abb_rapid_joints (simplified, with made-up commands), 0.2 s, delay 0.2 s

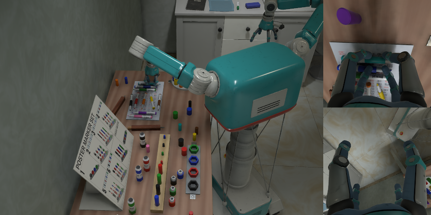R joints 137 91 -121 129 116 -78 -19, 341 -320 225, 0 0 -100, 31 95 0, 126, tips 0 -73 123, 72 0 123, 0 72 123, -72 0 123. L joints 105 60 -125 95 -74 51 -30, 503 334 28, 4 6 -100, 28 -96 -5, 34, tips 0 24 123, 24 0 123, 0 -24 123, -24 0 123. Torso joints 349. Base. Camera -950 879 1259, 68 -28 -68, -41 -91 -4
T_ROB_R: MoveAbsJ [137.2,90.8,-121.0,129.2,116.0,-77.6,-19.2], v10, fine, tool0;
T_ROB_R: g_MoveTo 126.1;
T_ROB_R: Set_thumb [0.0,-72.6,123.2];
T_ROB_R: Set_index [72.4,0.0,123.3];
T_ROB_R: Set_middle [0.0,72.4,123.3];
T_ROB_R: Set_ring [-72.4,0.0,123.3];
T_ROB_L: MoveAbsJ [105.0,60.3,-124.9,94.6,-73.7,51.3,-30.2], v10, fine, tool0;
T_ROB_L: g_MoveTo 34.0;
T_ROB_L: Set_thumb [0.0,23.8,122.9];
T_ROB_L: Set_index [23.8,0.0,123.3];
T_ROB_L: Set_middle [0.0,-23.6,122.6];
T_ROB_L: Set_ring [-23.8,0.0,123.3];
Set_torso [349.3];
Set_base [0.0,0.0,0.0];

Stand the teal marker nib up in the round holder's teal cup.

T_ROB_L: MoveAbsJ [103.9,59.3,-124.6,93.4,-73.9,50.6,-30.2], v30, fine, tool0;
T_ROB_L: g_MoveTo 34.1;
T_ROB_L: Set_thumb [0.0,24.0,123.6];
T_ROB_L: Set_index [23.6,0.0,122.8];
T_ROB_L: Set_middle [0.0,-23.9,122.7];
T_ROB_L: Set_ring [-23.6,0.0,122.8];
Set_base [0.2,0.0,0.0];
